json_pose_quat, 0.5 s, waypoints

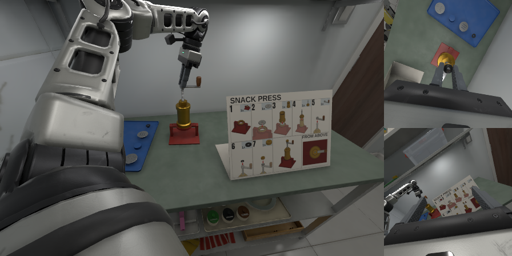R 407 -124 1218, 68 73 -7, 68 -67 -31, 110. L 423 513 1054, -26 10 -96, 35 94 1, 20. Base. Head 50 36. Camera 96 67 1233, 52 62 -59, 76 -64 0
{"right": {"position": [0.407, -0.124, 1.218], "rotation": [0.365, -0.708, -0.184, -0.576], "gripper": 0.110}, "left": {"position": [0.423, 0.513, 1.054], "rotation": [0.139, -0.176, -0.974, -0.028], "gripper": 0.020}, "base": [0.000, 0.000, 0.000], "head": [0.871, 0.627]}

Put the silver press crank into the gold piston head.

{"left": {"rotation": [0.141, -0.176, -0.974, -0.026], "gripper": 0.040}, "head": [0.868, 0.627]}
